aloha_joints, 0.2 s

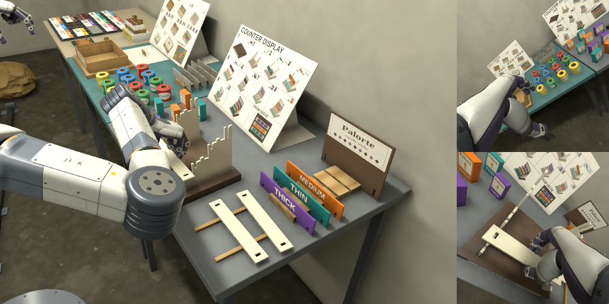R joints 56 61 -64 128 38 -95 78, 487 -277 72, -3 -8 -100, 93 -36 0, 29, tips 14 24 124, 23 68 125, 6 68 125, -10 43 56, -22 42 51. L joints 95 92 -74 114 97 -62 2, 482 395 273, 16 -7 -98, -91 37 -18, 76, tips 15 -1 125, 24 -92 125, 6 -92 125, -10 -40 66, -21 -39 59. Torso joints 652. Base. Camera -48 -876 664, 65 48 -59, 60 -80 0
[1.665, 1.603, -1.297, 1.996, 1.697, -1.082, 0.041, 0.79, 0.015, -0.001, 0.125, 0.024, -0.092, 0.125, 0.006, -0.092, 0.125, -0.010, -0.040, 0.066, -0.021, -0.039, 0.059, 0.973, 1.059, -1.110, 2.229, 0.656, -1.656, 1.361, 0.30, 0.014, 0.024, 0.124, 0.023, 0.068, 0.125, 0.006, 0.068, 0.125, -0.010, 0.043, 0.056, -0.022, 0.042, 0.051, 0.652, 0.000, 0.000, 0.000]

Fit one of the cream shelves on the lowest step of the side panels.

[1.664, 1.601, -1.298, 1.995, 1.696, -1.082, 0.042, 0.79, 0.015, -0.001, 0.124, 0.024, -0.093, 0.125, 0.006, -0.093, 0.125, -0.010, -0.040, 0.066, -0.021, -0.039, 0.059, 0.973, 1.051, -1.114, 2.220, 0.652, -1.655, 1.359, 0.15, 0.015, 0.040, 0.120, 0.022, 0.059, 0.123, 0.006, 0.061, 0.123, -0.010, 0.043, 0.055, -0.021, 0.041, 0.051, 0.652, 0.000, 0.000, 0.000]
